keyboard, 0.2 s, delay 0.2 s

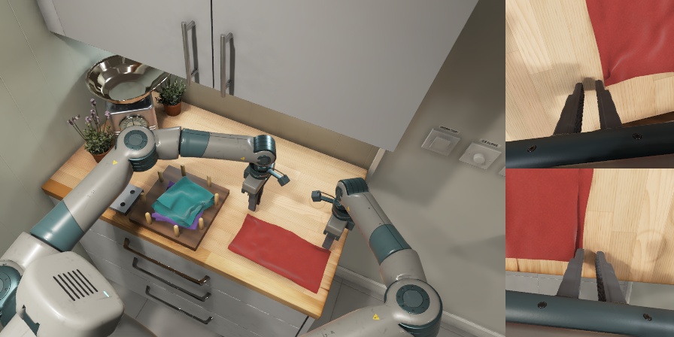R 304 1064 535, -3 100 -6, 49 7 87, 20. L 71 1063 664, -3 100 -6, -49 -7 -87, 20. Base. Camera 1092, 5 79 61, 100 -6 0

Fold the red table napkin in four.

R> r5 L> r6 i1
